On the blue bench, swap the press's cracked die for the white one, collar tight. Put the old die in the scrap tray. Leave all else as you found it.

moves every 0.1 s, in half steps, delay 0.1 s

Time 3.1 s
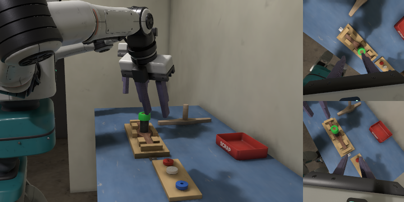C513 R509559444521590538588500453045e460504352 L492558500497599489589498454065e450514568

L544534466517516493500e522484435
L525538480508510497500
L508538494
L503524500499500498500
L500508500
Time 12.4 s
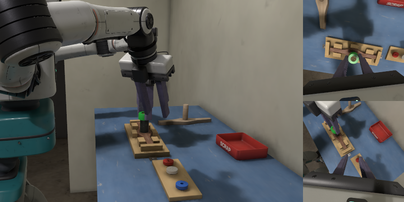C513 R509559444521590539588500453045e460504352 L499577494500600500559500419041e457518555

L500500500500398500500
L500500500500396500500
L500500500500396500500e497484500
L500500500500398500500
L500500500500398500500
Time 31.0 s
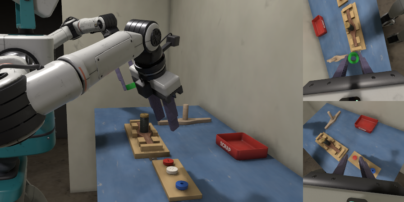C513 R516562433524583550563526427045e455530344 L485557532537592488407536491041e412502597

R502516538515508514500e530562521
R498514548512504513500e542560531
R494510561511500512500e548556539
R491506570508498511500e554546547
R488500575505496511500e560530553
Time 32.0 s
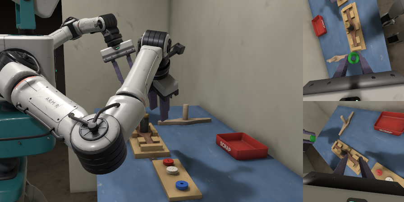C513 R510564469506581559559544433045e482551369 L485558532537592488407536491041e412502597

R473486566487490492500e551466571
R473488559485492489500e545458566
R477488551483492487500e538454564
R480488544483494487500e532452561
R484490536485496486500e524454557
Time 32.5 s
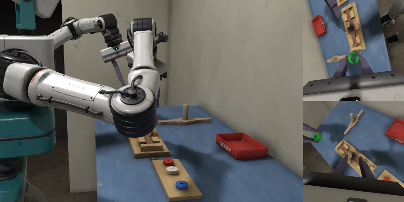C513 R503561486509588546568528432045e496542388 L485558532537592488407536491041e412502597

R487490529486496483500e517452552
R490490524486498483500e514450544
R492492520488500487500e509458540 L500500500
R496492515489500488500e506466533
R497494510492500489500e502466523
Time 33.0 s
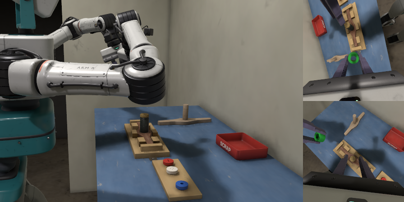C513 R500558493522592534572509431045e501529402 L486557532537592488407536491041e412502597

R499496508493500490500e502476516
R499496506495500494500
R500496503498500497500
R500500500
hold
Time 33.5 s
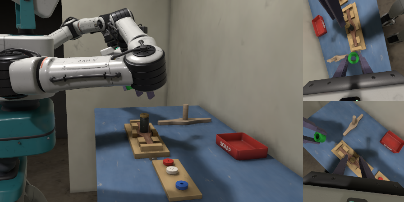C513 R500557494528591529572500431045e501523408 L485557532537592488407536491041e412502597

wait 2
R500510500
R500520500
R500532500
R500538500
R500534500
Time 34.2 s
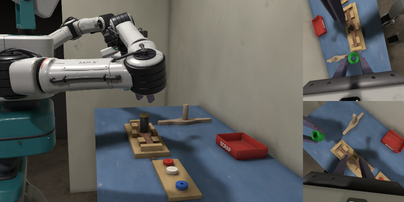C513 R500562494528592529572500431045e501525407 L485558532537592488407536491041e412502597

R500526500
R500514500
hold
hold
hold
R500510500
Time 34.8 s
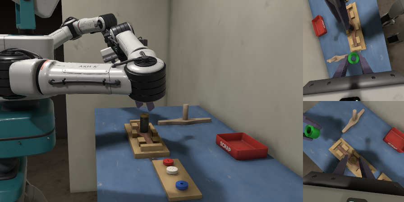C513 R500567494528591529572500431045e501528406 L485558532537592488407536491041e412502597

R500522500
R499528498
R497526500
R498516501
hold
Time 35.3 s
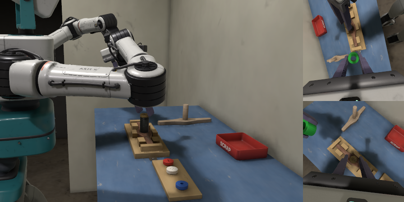C513 R500573494528591529572500431045e501531405 L485558532537592488407536491041e412502597

hold
R500500500500500500460
R500500500500500500460
R500500500500500500460
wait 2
R500500500500500500490
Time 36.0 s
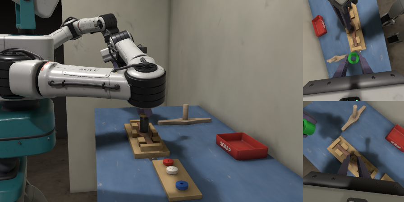C513 R500573494528591529572500431029e501532405 L485558532537592488407536491041e412502597

R500500500500500500490
R500500500500500500490
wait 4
R500484500
R502468499
R512462496
R530462493500502497500
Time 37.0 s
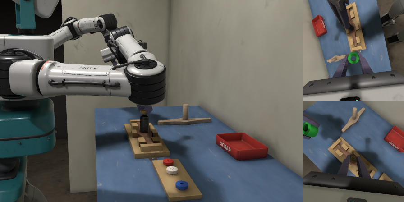C513 R500569494528591530572500431028e501530405 L485558532537592488407536491041e412502597

R558478485500506497500
R582498480503508498500
R595506478503510498500
R597506477502510496500
R595506478502510496500
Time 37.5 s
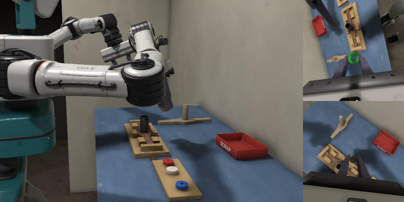C513 R520566490531591529567500426028e500529400 L486558532537592488407536491041e412502597

R597506477504510495500e498500484
R597506477504510495500
R597506477502510496500
R597508477502508496500
R597506477503508493500
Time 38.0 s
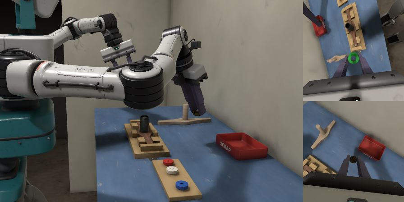C513 R544567484536589528561500421028e500530397 L485557532537592488407536491041e412502597

R597506477503510493500
R595506478502510496500
R591510479502510496500
R583518482502508496500
R558538488502506496500
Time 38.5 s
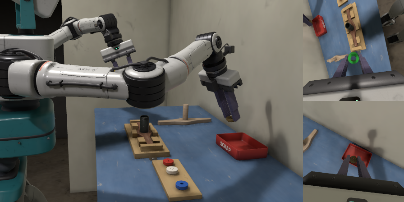C513 R573570477541587526553500415028e501531402 L485558532537592488407536491041e412502597

R531554495
R512550499
R503536500
R500520500
hold
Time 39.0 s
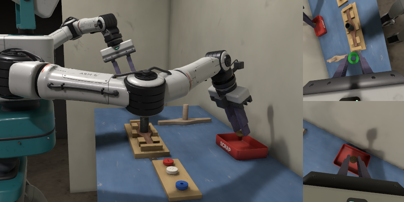C513 R580581476543587526552500414028e501536404 L485558532537592488407536491041e412502597

R498500501
hold
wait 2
R500512500
R500526500
R500538500
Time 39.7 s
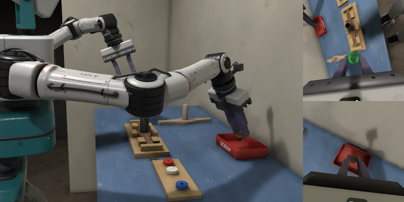C513 R580584476543587526552500414028e501537404 L485558532537592488407536491041e412502597

R500540500
R500536500
R500528500500500500517
R500514500
R500506500
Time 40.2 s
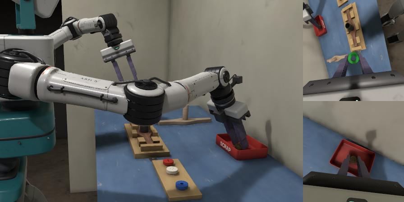C513 R580593476542587526552500414028e500541403 L485558532537592488407536491041e412502597

hold
hold
hold
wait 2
R500482500
R500464500
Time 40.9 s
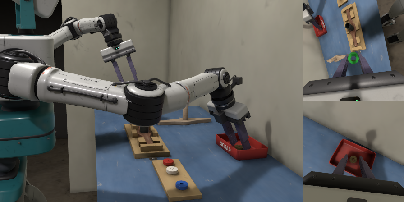C513 R580593476542587526552500414045e500541403 L485558532537592488407536491041e412502597

R500440500
R498422497
R482418486500496500500
R463426470498492501500
R445454454497486502500
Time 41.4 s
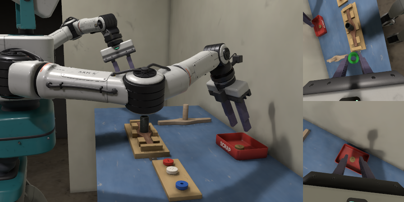C513 R577575474542587527554500416045e501534402 L485558532537592488407536491041e412502597

R426482442498482504500
R419498435496482505500
R418500434496480505500 L500500500502500499500
R416504435496480505500
R416504435496480505500
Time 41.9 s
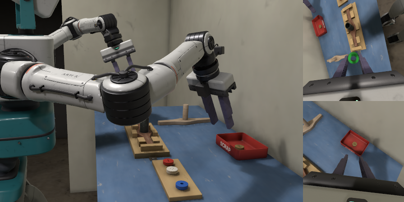C513 R556570457536588531567499426045e493533380 L485558532537592488407536491041e412502597

R418504434496480505500
R417504432496480508500
R415504433496480508500
R416504435496480505500
R424514439496482505500
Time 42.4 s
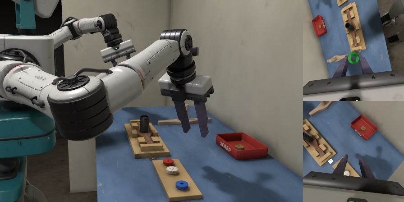C513 R534570438527590533579499439045e477533359 L485558532537592488407536491041e412502597

R433528445496484505500
R454548464498488504500
R478562484
R491558494500498503500
R497542500
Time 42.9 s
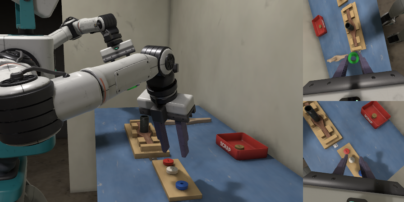C513 R521582428521592534585500448045e461531347 L485558532537592488407536491041e412502597

R500522500
hold
hold
hold
R497514500
R496526501
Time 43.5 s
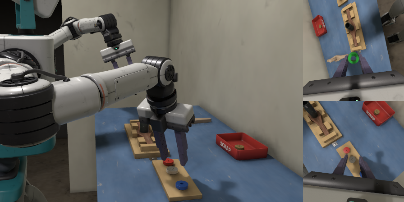C513 R521586428521592534585500448045e460531347 L485558532537592488407536491041e412502597

R497530502
R498526501
R500516500
hold
hold
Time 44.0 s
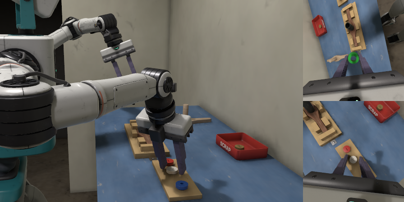C513 R520592429521592534585500448045e460532347 L485558532537592488407536491041e412502597

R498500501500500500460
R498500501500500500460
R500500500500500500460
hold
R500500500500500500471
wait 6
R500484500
